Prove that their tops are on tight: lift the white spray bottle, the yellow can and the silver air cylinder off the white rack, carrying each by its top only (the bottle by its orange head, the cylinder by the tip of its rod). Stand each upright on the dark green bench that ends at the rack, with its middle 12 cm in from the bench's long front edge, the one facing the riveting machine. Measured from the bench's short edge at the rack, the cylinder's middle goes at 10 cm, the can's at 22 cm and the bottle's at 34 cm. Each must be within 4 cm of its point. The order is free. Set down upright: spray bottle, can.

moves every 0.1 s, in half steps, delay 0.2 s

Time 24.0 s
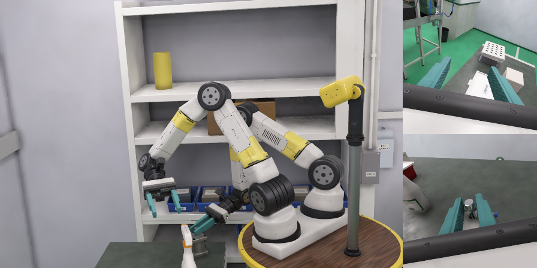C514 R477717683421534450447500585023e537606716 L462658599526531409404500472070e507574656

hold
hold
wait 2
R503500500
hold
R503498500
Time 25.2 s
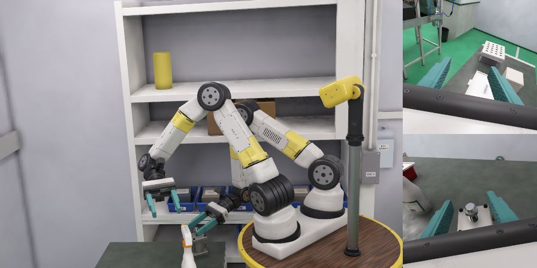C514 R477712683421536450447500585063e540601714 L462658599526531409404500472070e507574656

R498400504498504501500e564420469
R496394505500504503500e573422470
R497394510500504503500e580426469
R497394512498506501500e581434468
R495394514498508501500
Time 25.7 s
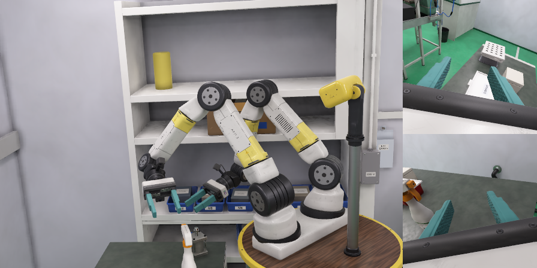C514 R476684684419535453450500586063e560578706 L462658599526531409404500472070e507574656

R495394516500510503540
R493394520500510503540
R491394522498512504540
R489396526498514504540
R491396527498514504540
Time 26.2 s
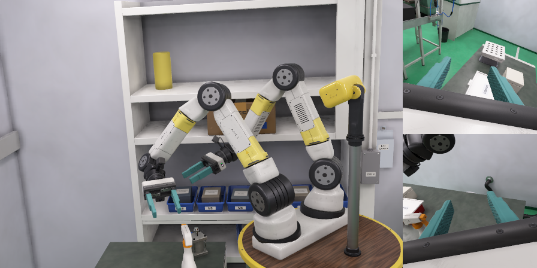C514 R474655690414533461458500591063e584564697 L462658599526531409404500472070e507574656

R491396532498514504530
R491398534499516506500
R489400538499516506500
R490400540499516506500
R492400546499516506500
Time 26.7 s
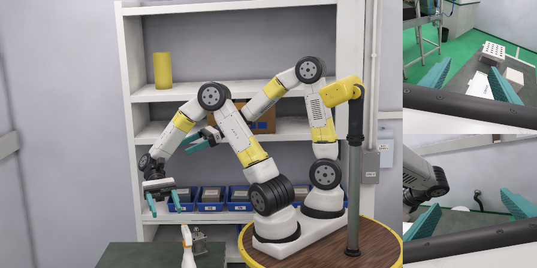C514 R470627699408529473472500596110e602560690 L462658599526531409404500472070e507574656

R492402549499516506500
R493404553499518506500
R495406556498518507500
R496410561499518508500
R497412565500518507500
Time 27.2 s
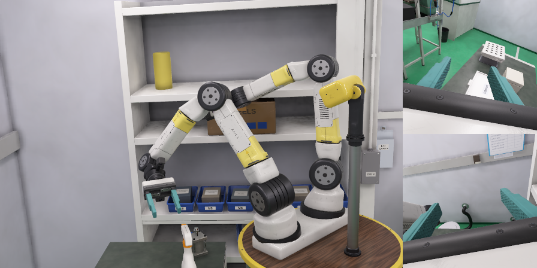C514 R468600713404524488488500599110e611559687 L462658599526531409404500472070e507574656

R498414570500518507500
R500418576500518510500
R501424580500520510500
R502426582500522507500
R504430585502522509500
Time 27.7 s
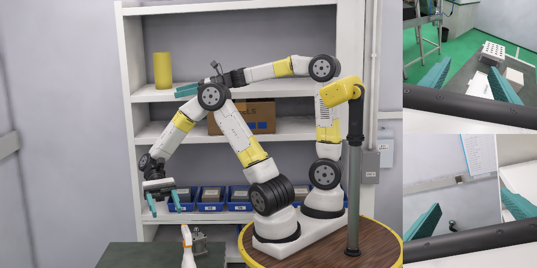C514 R466577734402517505506500600110e611559688 L462658599526531409404500472070e507574656

R505434589502522509500
R503438593502522509500
R503438593502522509500
R506444596503522508500
R506446594503520508500
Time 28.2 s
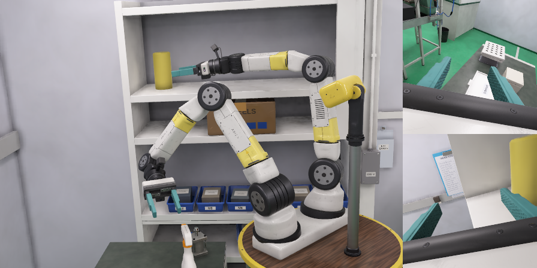C514 R467559760404510526526500597110e605560692 L462658599526531409404500472070e507574656

R506452594502518506500
R505458589502516506500
R504470575501512504500
R504480558501508504500
R504488532
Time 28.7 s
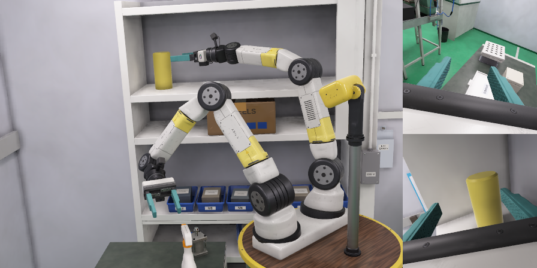C514 R467547787409505541541500591110e593563698 L462658599526531409404500472070e507574656

R503494508
R503496498
hold
R498500501
R477500510500502500500
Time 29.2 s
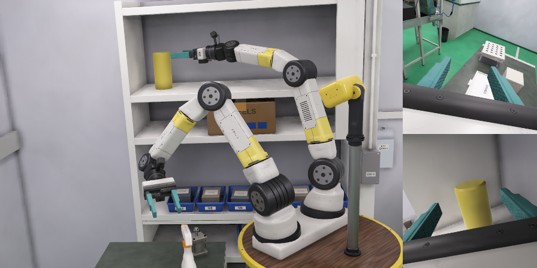C514 R467546789409503542542500591110e591564700 L462658599526531409404500472070e507574656

R453500521
R435502530499502498500
R430502533
R436502528501502502500
R450500523501502502500
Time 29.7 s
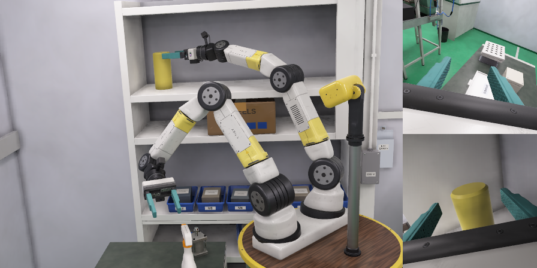C514 R453547796410505543543500590110e574571706 L462658599526531409404500472070e507574656

R468498517
R480500510
R492500503
R500498500
hold
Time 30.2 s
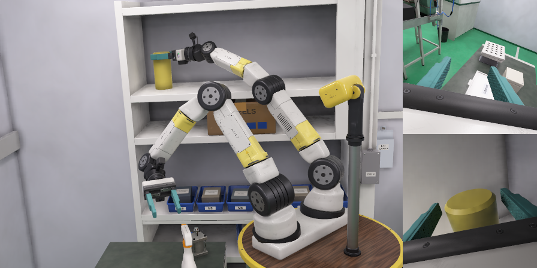C514 R444548800410505544544500590110e562580712 L462658599526531409404500472070e507574656

R504500499500500500460
R504498499500500500460
R504498499500500500460
R506498498501500502460
R505498496501500502460
R503500498502500499490
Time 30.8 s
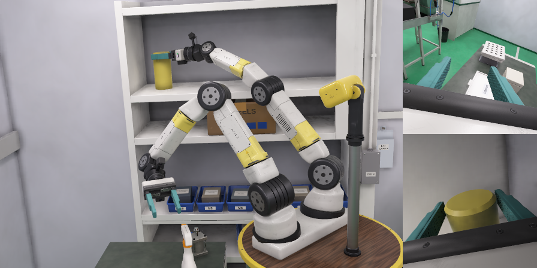C514 R444548801410504544544500590081e562580713 L462658599526531409404500472070e507574656

R503498498500500500490
R508490497500500500490
R511482494
R514470492
R516466491
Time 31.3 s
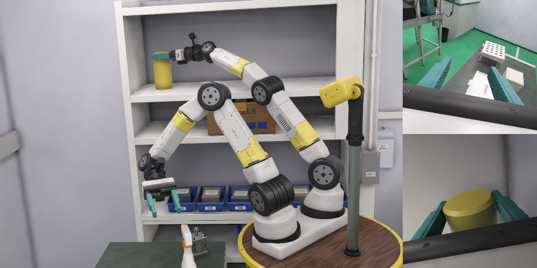C514 R444547801410505544544500590081e561581713 L462658599526531409404500472070e507574656

R512476493
hold
R504494499
hold
hold
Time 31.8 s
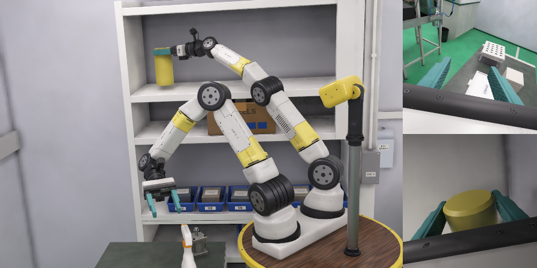C514 R445543799410505544544500590081e561582714 L462658599526531409404500472070e507574656

hold
hold
R508496497
hold
R508494497
hold
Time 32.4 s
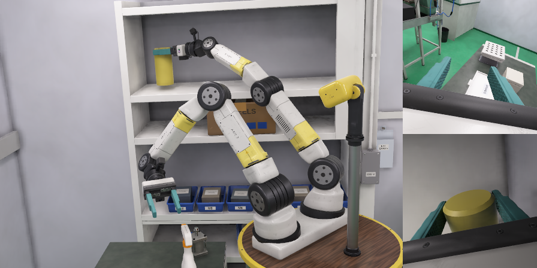C514 R446543799410505544544500590081e561581713 L462658599526531409404500472070e507574656

hold
hold
R507488472501496502500
R508476444501490502500
R511466419500486500500
R510468407500482500500
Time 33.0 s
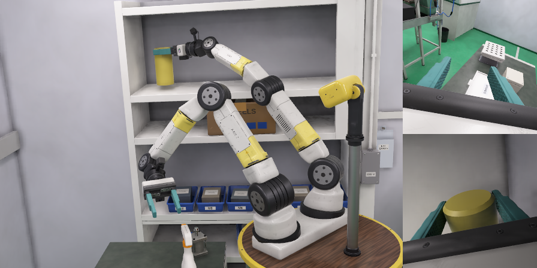C514 R446541796409504542542500591081e564578710 L462658599526531409404500472070e507574656

R508470398501480502500
R510476394500478500500
R512486390500478500500
R512496388500478500500
R514510389500478500500
